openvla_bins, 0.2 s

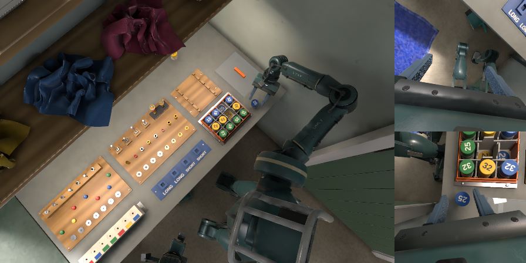R 283 -149 1219, -27 65 71, -87 -48 11, 52. L -79 438 934, 1 22 98, 38 -90 20, 110. Base. Camera 1239, 0 -23 -97

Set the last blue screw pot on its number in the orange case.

128 130 137 128 128 128 101 128 128 128 128 128 128 255 128 128 128
